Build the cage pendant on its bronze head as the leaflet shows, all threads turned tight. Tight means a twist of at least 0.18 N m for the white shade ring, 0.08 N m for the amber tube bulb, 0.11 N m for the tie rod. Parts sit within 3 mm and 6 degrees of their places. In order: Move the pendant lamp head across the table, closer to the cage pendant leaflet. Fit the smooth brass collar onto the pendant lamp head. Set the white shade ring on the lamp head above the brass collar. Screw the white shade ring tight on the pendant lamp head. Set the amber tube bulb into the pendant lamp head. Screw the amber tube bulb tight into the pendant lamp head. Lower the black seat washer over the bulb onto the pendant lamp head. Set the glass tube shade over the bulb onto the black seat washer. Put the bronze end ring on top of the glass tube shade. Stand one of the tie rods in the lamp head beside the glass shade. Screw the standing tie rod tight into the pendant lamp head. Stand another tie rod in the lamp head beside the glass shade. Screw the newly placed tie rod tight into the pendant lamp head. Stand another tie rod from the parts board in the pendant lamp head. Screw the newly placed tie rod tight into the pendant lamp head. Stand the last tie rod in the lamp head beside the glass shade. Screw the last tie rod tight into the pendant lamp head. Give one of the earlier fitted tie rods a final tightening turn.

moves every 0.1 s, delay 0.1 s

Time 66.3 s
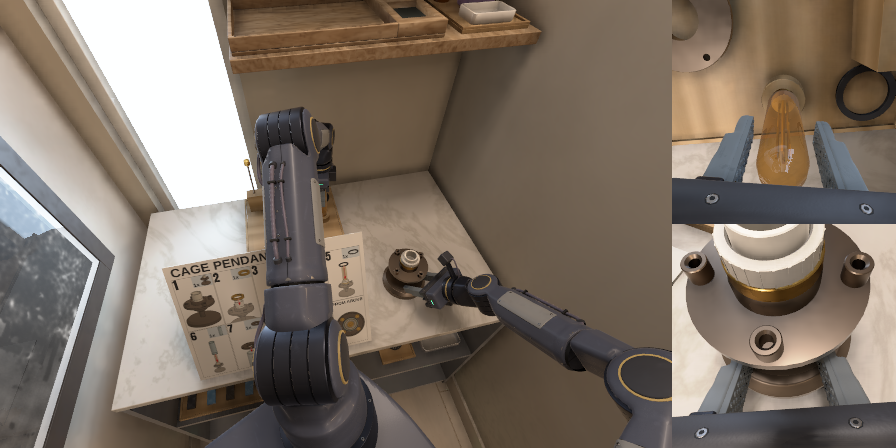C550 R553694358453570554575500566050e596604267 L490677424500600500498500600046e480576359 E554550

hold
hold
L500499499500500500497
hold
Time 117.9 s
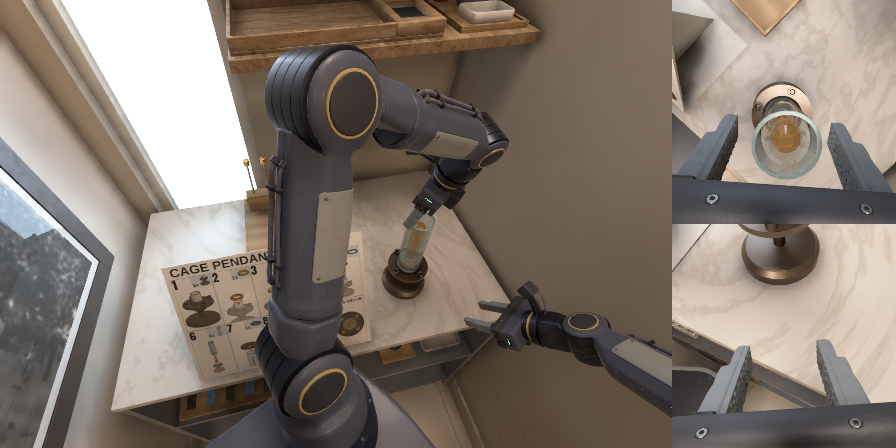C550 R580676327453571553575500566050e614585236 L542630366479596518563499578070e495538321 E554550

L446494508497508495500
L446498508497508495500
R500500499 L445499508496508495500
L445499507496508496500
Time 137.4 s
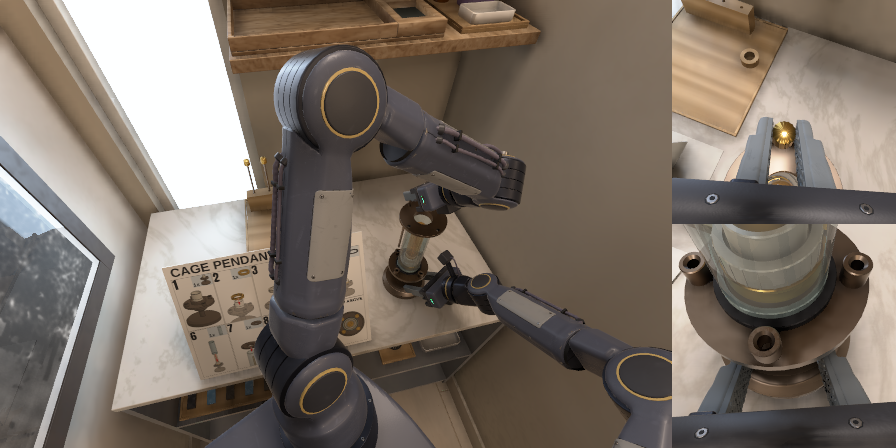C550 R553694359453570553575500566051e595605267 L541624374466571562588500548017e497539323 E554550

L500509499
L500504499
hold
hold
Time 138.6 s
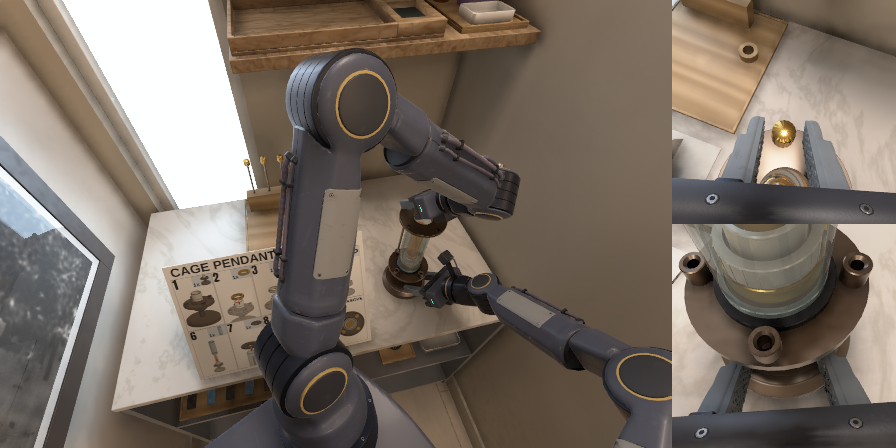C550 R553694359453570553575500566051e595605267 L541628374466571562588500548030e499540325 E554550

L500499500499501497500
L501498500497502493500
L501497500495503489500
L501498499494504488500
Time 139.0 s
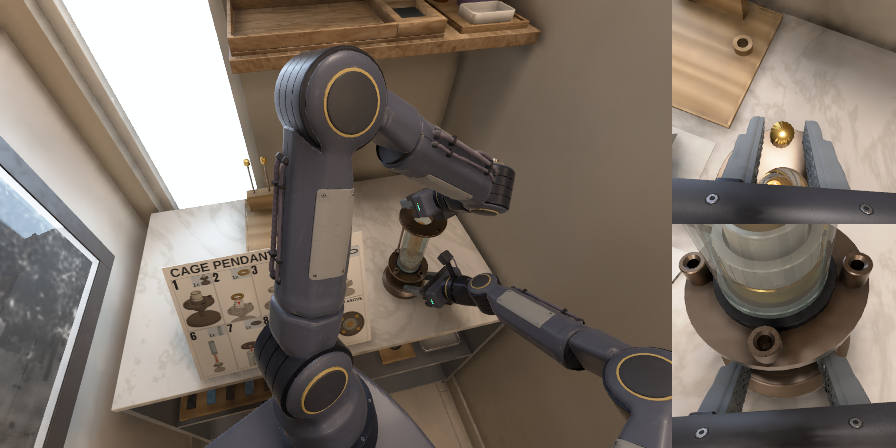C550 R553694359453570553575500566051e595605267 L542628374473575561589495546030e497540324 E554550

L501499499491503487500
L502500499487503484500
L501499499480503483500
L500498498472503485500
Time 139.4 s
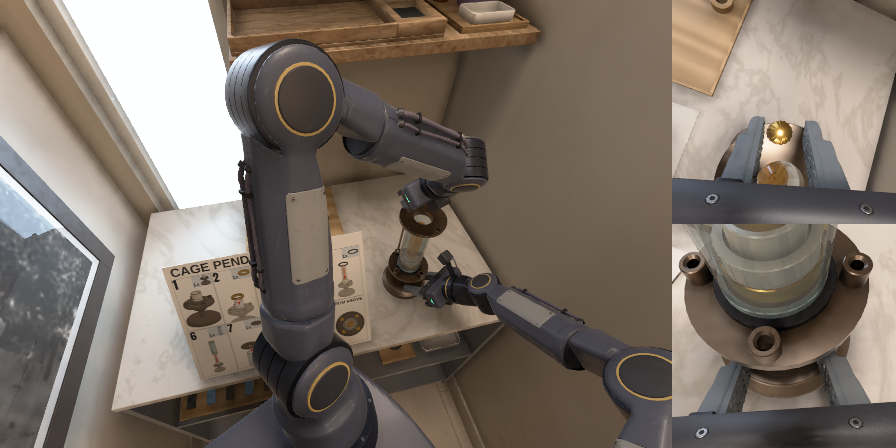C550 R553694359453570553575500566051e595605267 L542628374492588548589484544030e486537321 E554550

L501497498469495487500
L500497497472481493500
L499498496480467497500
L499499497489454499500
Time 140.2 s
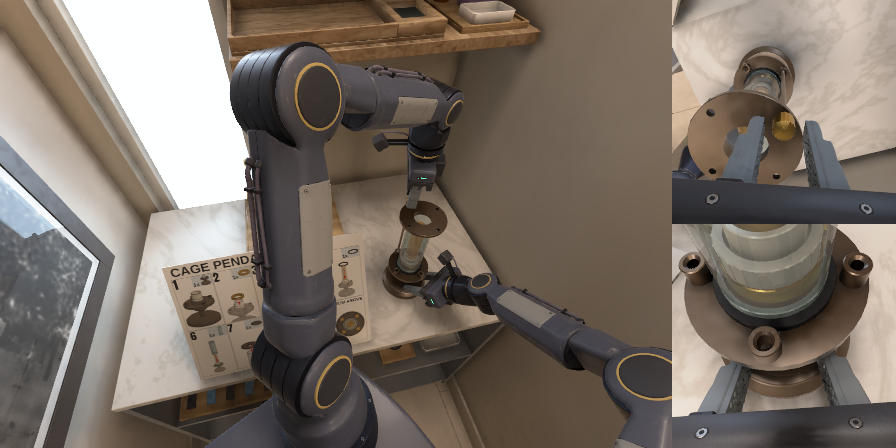C550 R553694359453570553575500566051e595605267 L542627373500600500495500600030e487539325 E554550

L500500499500441500500
L500499499500441501500
L500499499500440500500
L500500499500441500500
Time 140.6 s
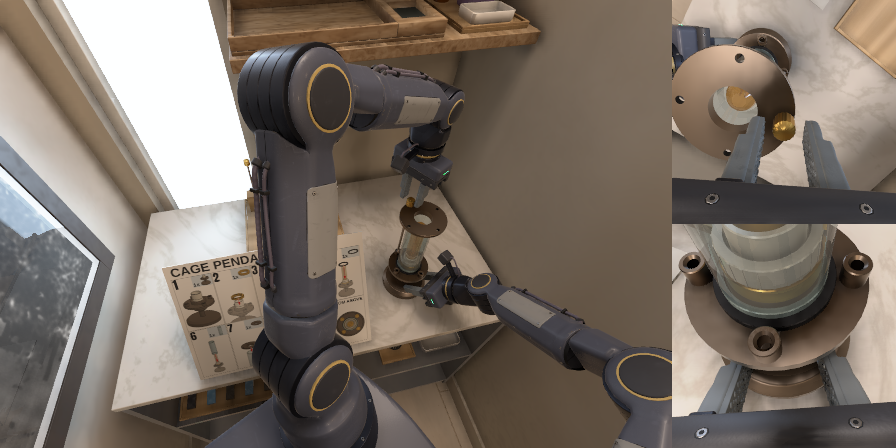C550 R553694359453570553575500566051e595605267 L542627373499600500425500566030e489539324 E554550

L499500499500442500500
L499499499500442500500
L500499499500444500500
L500500499500447500500
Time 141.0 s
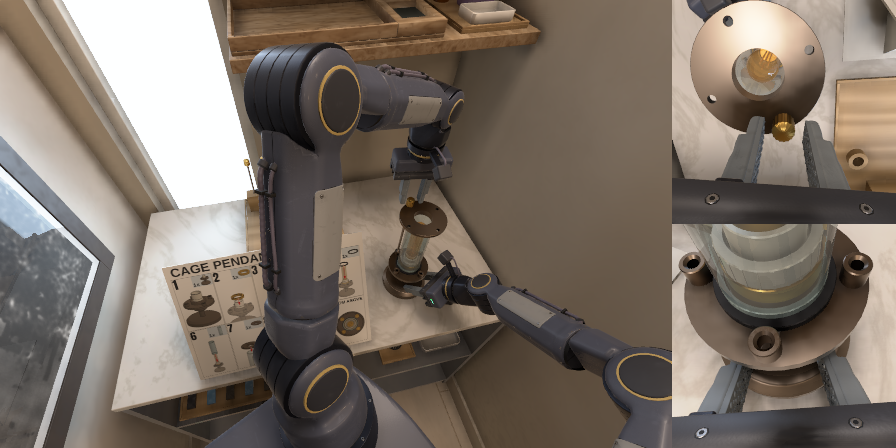C550 R553694359453570553575500566051e595605267 L542627373500600500401499485030e491538322 E554550

L500500499501456500500
L499500500501468500500
L500500500500477500500
L500500499500481500500
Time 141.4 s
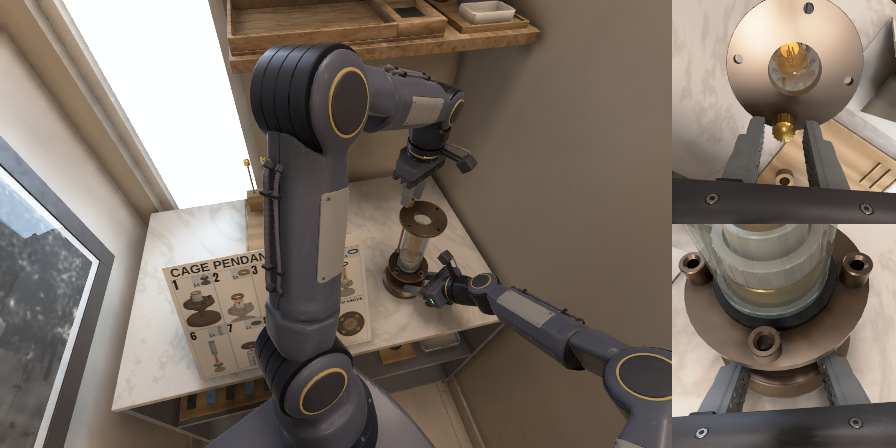C550 R553694359453570553575500566051e595605267 L542627373499600500429500429030e493537321 E554550

L500499499500483500500
L499500499500483500500
L500502499500484500500
L500505499500487500500
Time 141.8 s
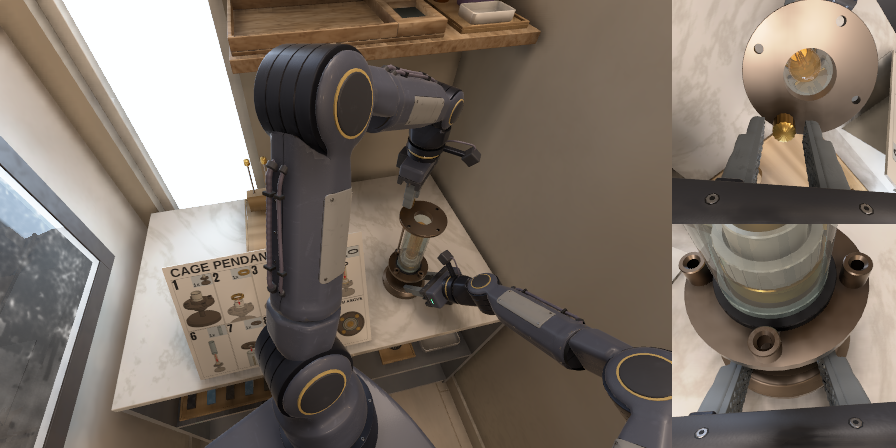C550 R553694359453570553575500566051e595605267 L542628373499600500450499413030e494537320 E554550

L499505499500491500500
hold
hold
hold
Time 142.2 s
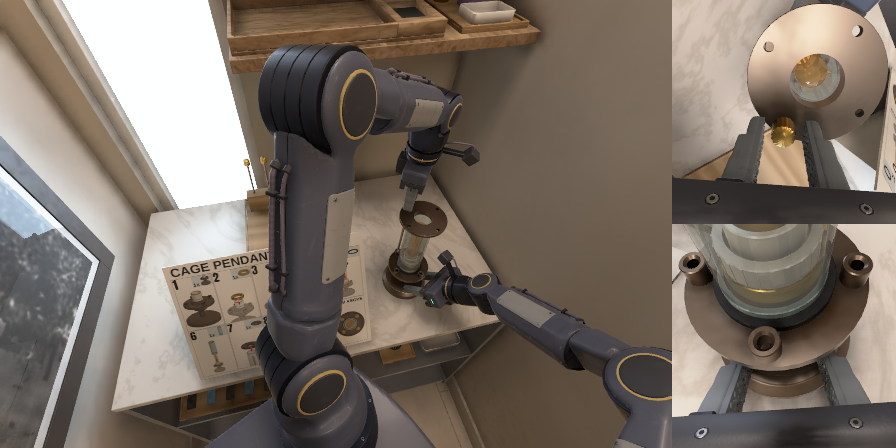C550 R553694359453570553575500566051e595605267 L542629373499600500457499410030e494537320 E554550

L501499500501500499496
hold
hold
L500500499500501500497
hold
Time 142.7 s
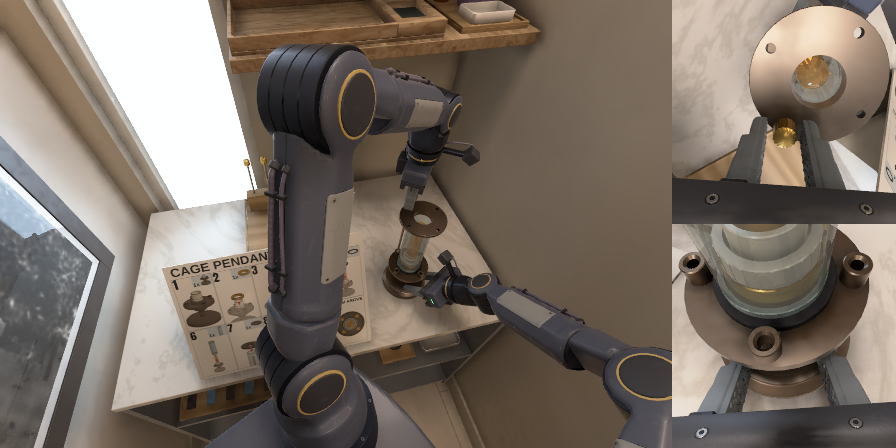C550 R553694359453570553575500566051e595605267 L542629373500600500457500410026e494537320 E554550

L499500499500500500497
hold
L500499499500500500497
hold
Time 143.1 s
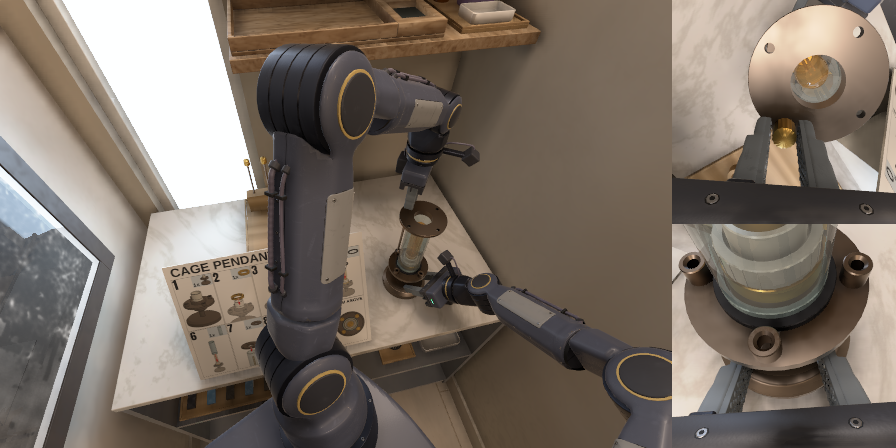C550 R553694359453570553575500566051e595605267 L542629373500600500457500410017e494537320 E554550

L500499500500500500497
hold
L500499499500504500497
L500499499500523500497
L500499499500543500497
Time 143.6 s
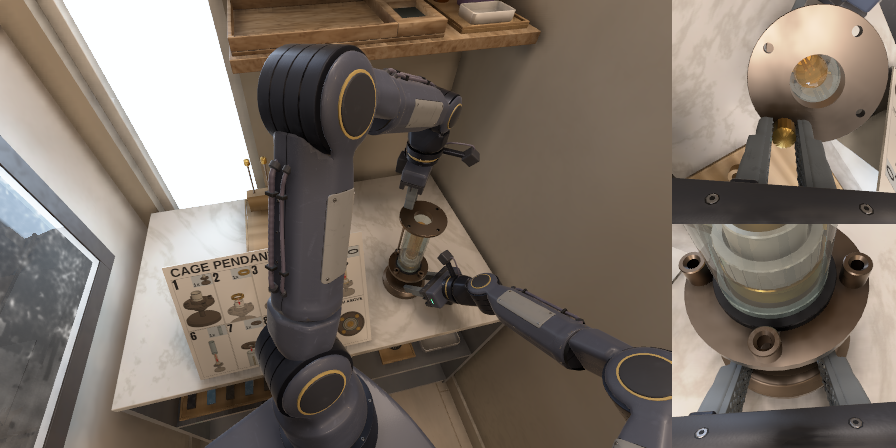C550 R553694359453570553575500566051e595605267 L542629373500600500455500411017e494537320 E554550

L500499500500554500497
L500499500500555500497
L500499500501555500497
L500499500501555500497
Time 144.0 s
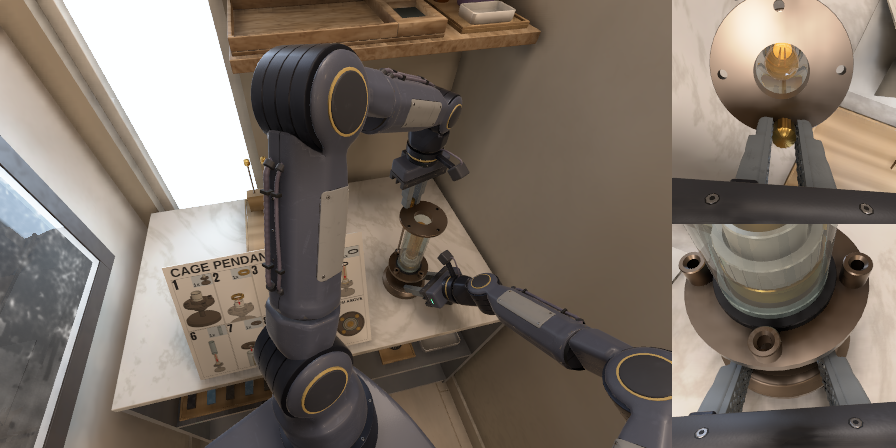C550 R553694359453570553575500566051e595605267 L542629373500600500407500464017e492538322 E554550

L500499500500555500500
L501499500500555500497
L501499500500556500500
L501499500500555500497
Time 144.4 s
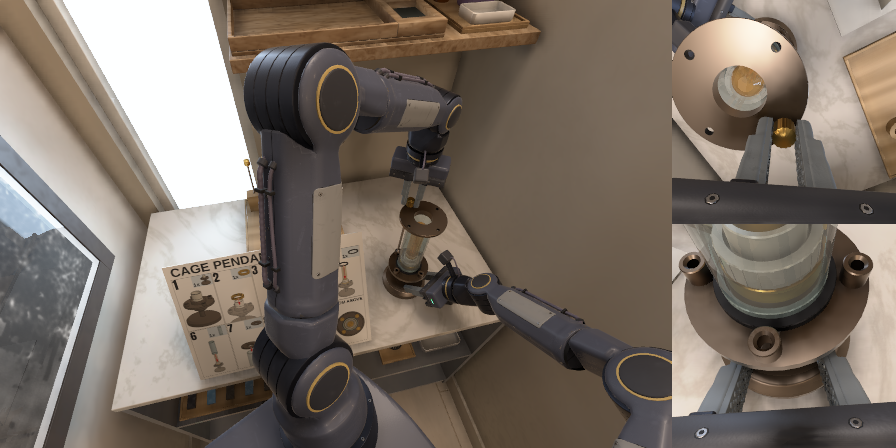C550 R553694359453570553575500566051e595605267 L542629373500600500411500545017e490539324 E554550

L501499500501555500497
L501499499501556499497
L500499499500556500500
L501499499500556500500
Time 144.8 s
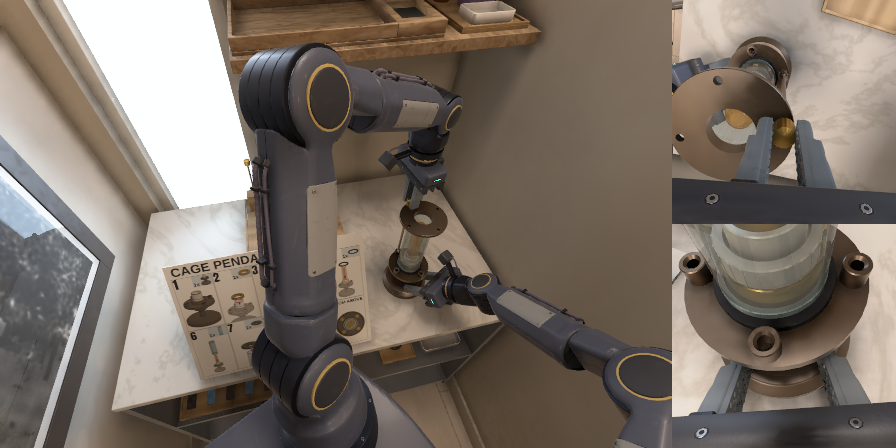C550 R553694359453570554575500566051e595605267 L542629373500600500473500596017e488540325 E554550

L501499499500555500497
L501499499500556500497
L501499499500556500497
L501499499500555499497e493503505
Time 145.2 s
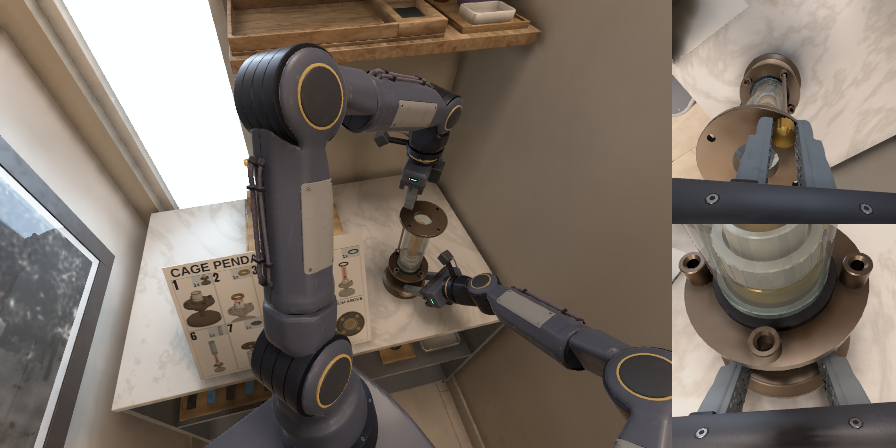C550 R553694359453570554575500566051e595605267 L542629373499600500554500584017e487540327 E554550

L500499499500555499497
L500499499500556500500
L500499499501556500497
L500499499500554500500
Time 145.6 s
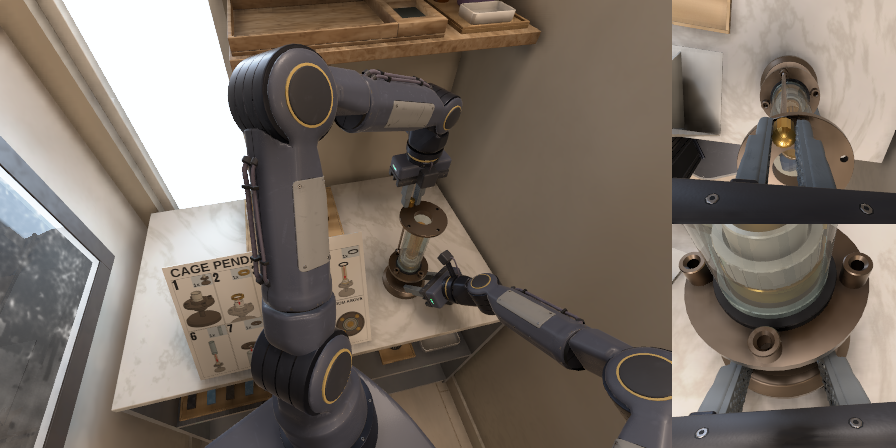C550 R553694359453570554575500566051e595605267 L542629373500600500599500516017e485542329 E554550

L500499499500555500497
L500499499500551500497
L500499499500533500497
L500499499500511500497
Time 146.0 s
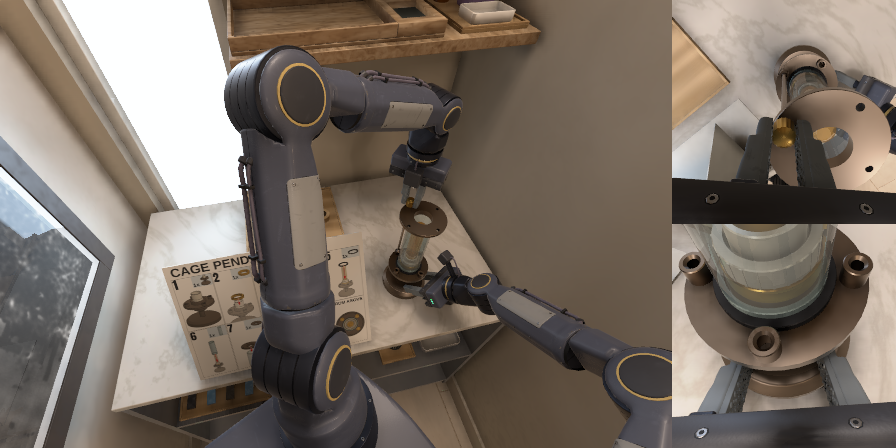C550 R553694359453570554575500566051e595605267 L542629373500600500576500435017e483543330 E554550

L500499499500502499497
L500499499500500499497
hold
L500499499500500500509
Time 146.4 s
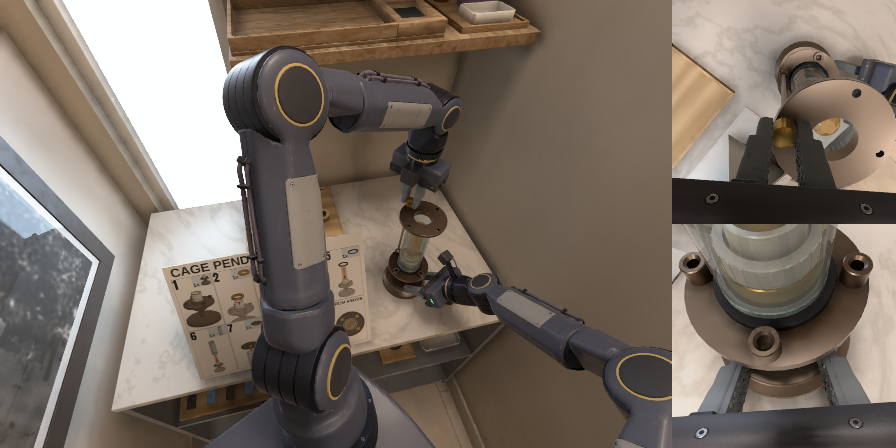C550 R553694359453570554575500566051e595605267 L542629373500600500573500432017e482543330 E554550

hold
hold
hold
hold
hold
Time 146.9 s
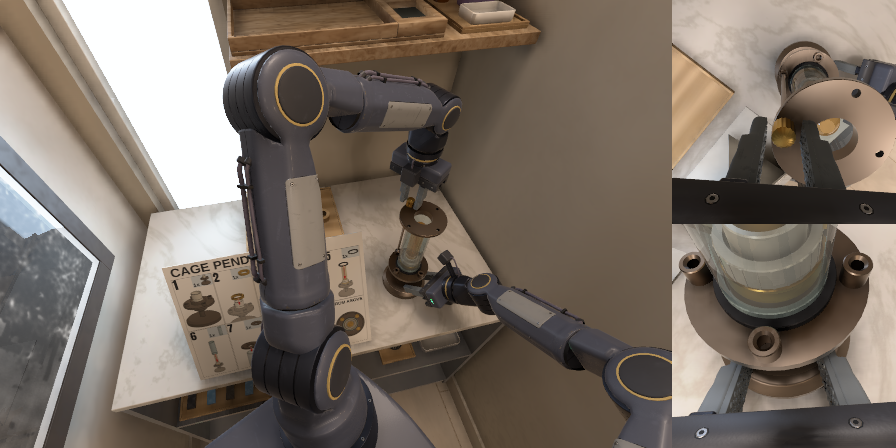C550 R553694359453570554575500566051e595605267 L542629373500600500573500432026e482543330 E554550

L500500499500496500500
L500500499500476500500
L500499499500456500500
L500499499500447500500
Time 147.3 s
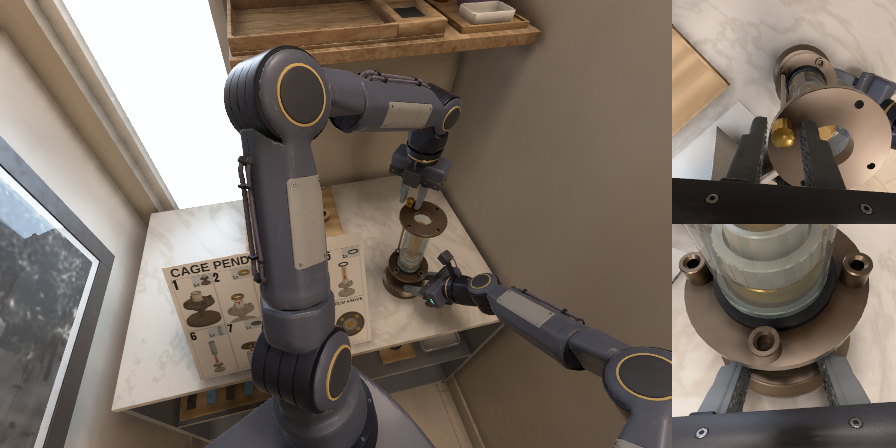C550 R553694359453570554575500566051e595605267 L542630373500600500587500451026e483543330 E554550

L500499499500444500500
L500499499500445500500
L499499499500446500500
L499500499500445500500
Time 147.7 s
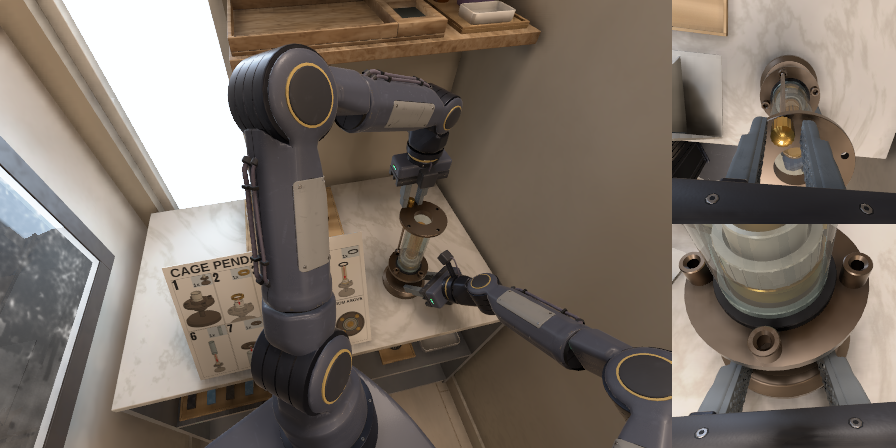C550 R553694359453570554575500566051e595605267 L542629373500600500595500531026e485541328 E554550

L500500499500444500500
L500499499500446500500
L500499499500446500500
L500499499500445500500
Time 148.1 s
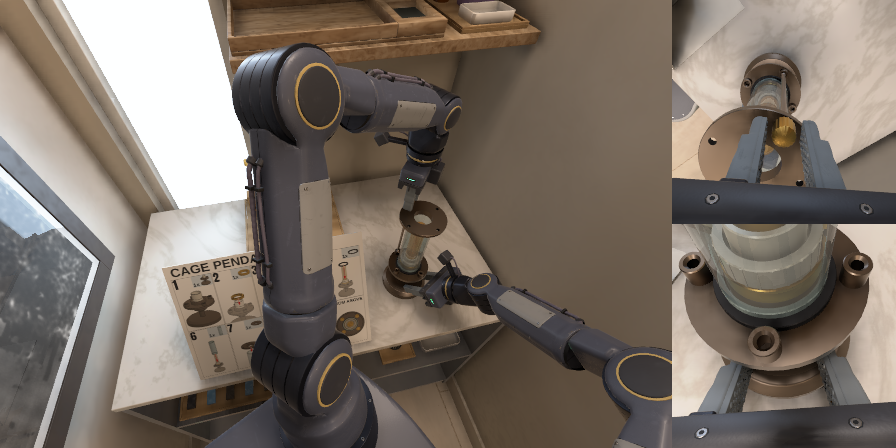C550 R553694359453570554575500566051e595605267 L542629373500600500531500595026e487540326 E554550

L500499499500444500500
L500499499500445500500
L500499499500444500500
L500500499500446500500
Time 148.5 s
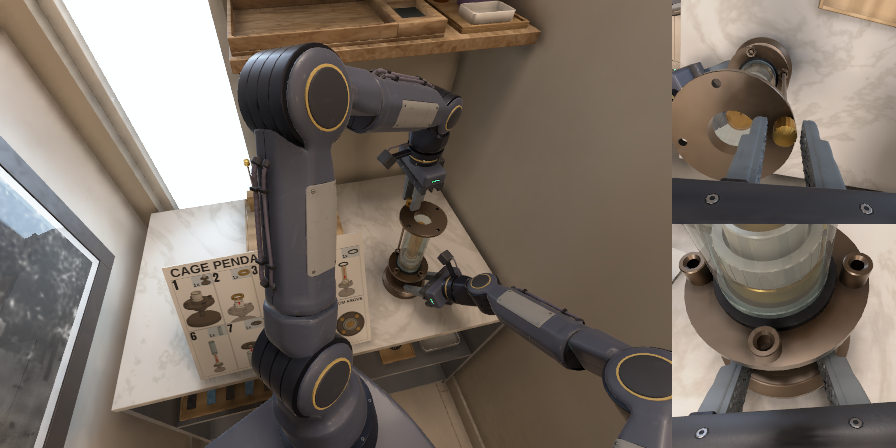C550 R553694359453570554575500566051e595605267 L542629373500600500459500591026e488539325 E554550

L500500499500446499500
L499499499500444499500
L499499499500445500500
L500499499500444500500
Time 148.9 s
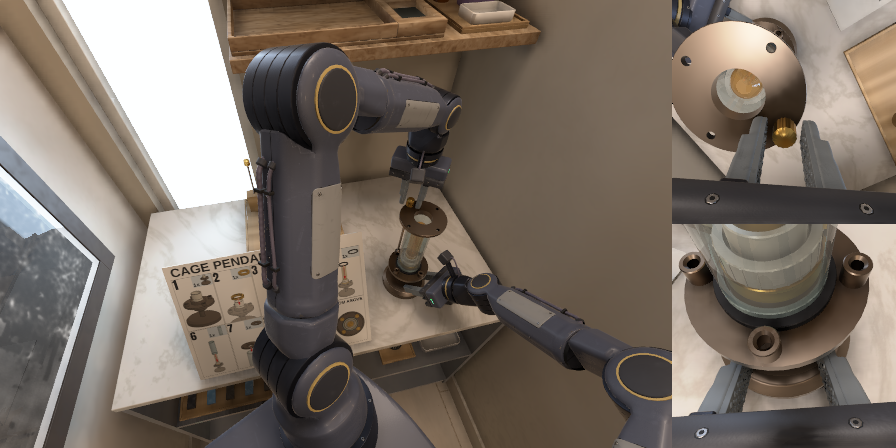C550 R553694359453570554575500566051e595605267 L542629373500600500405500531026e490539323 E554550

L500500499500446500500
L500500500500446500500e503500499
L500499500500445499500
L500499499500445499500
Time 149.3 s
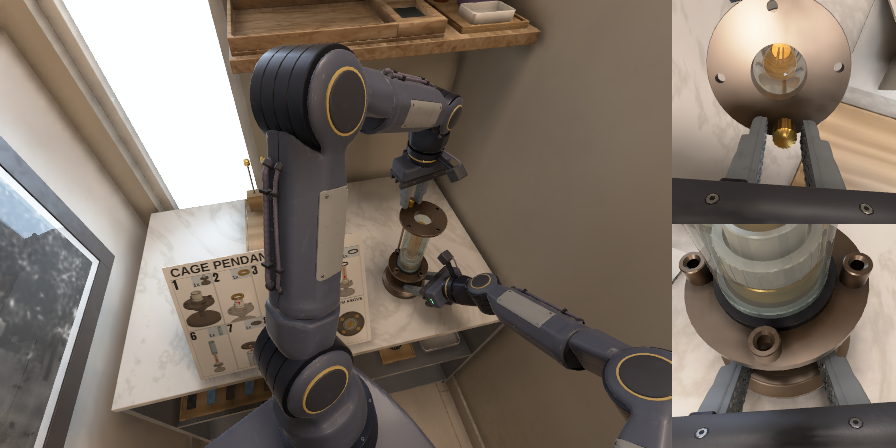C550 R553694359453570554575500566051e595605267 L542629373500600500413500451026e492538322 E554550

L500499498500449500497
L500500499500469500500
L500500499500489500497
L499500499500498500497
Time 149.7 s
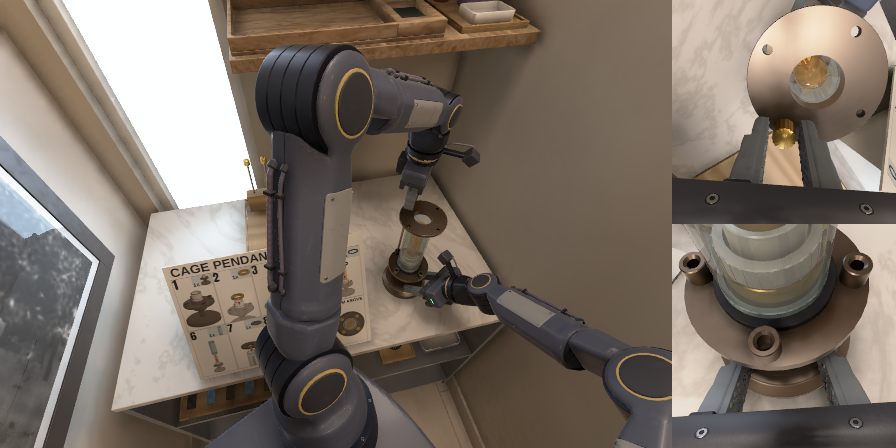C550 R553694359453570554575500566051e595605267 L542629373500600500456500410023e494538321 E554550

hold
L499499499500500500497
hold
L500499499500501500497
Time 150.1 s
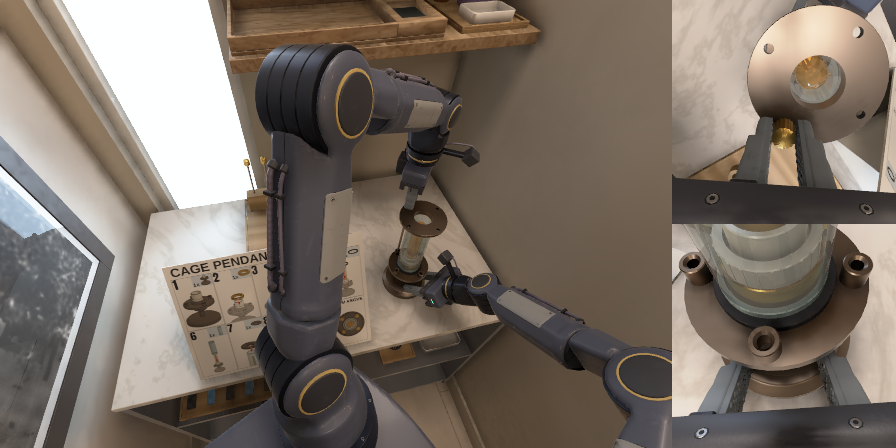C550 R553694359453570554575500566051e595605267 L542629373500600500456500410018e494538321 E554550

hold
L500499499500500500497
L500499499500503500497
L500499499500523500497
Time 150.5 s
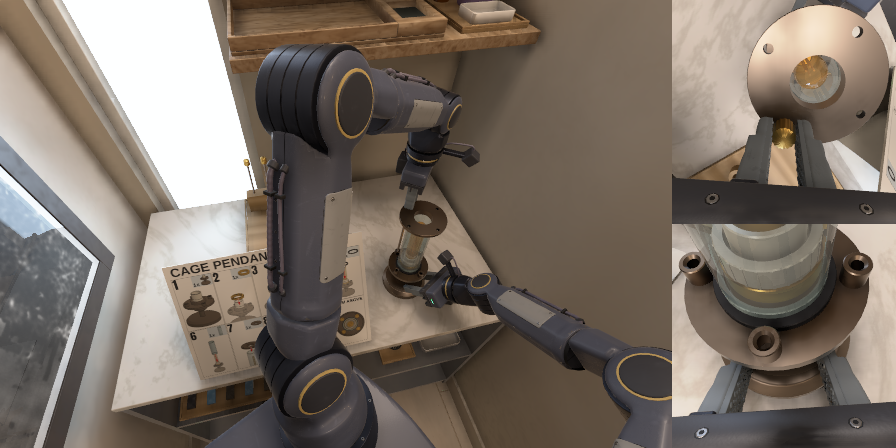C550 R553694359453570554575500566051e595605267 L542629373500600500455500411017e494538321 E554550

L500499499500544500497
L500499499500553500497
L500499500500555500497
L500499500501556500497
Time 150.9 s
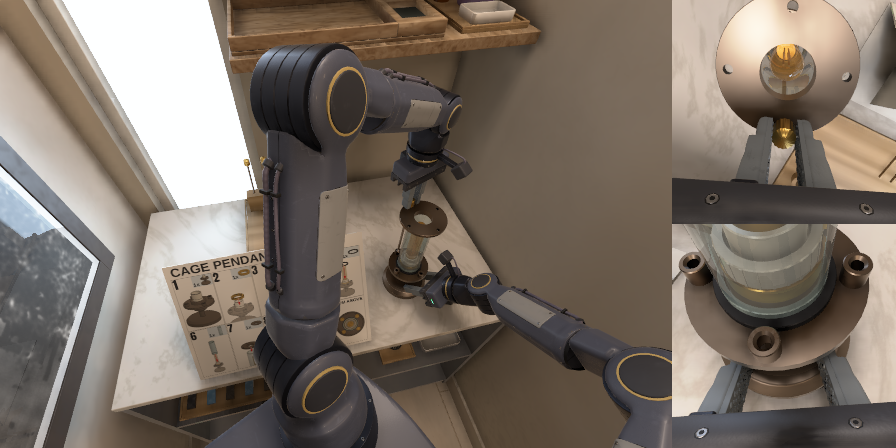C550 R553694359453570554575500566051e595605267 L542629373500600500406500465017e492538322 E554550

L500499500501556500500
L500499500500555500500
L500499500500556500500
L500499500501556500500
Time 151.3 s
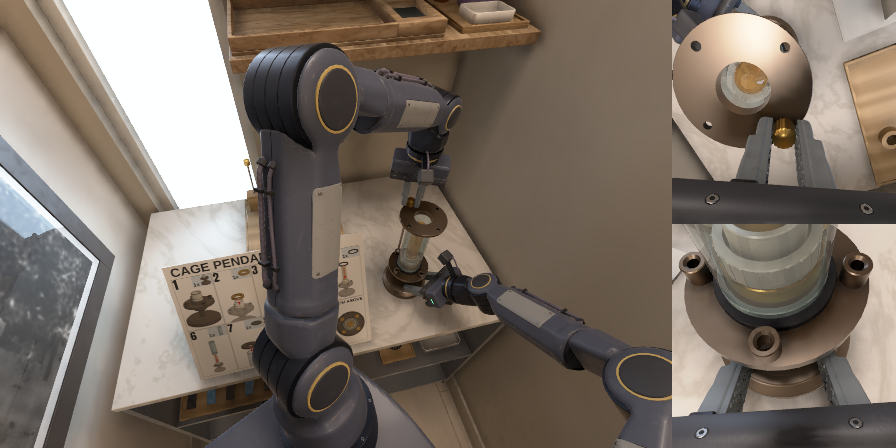C550 R553694359453570554575500566051e595605267 L542630373500600500407500536017e490539324 E554550

L501499500501556500497
L501499499500556500500
L501499499500555500500
L501499499500555500497
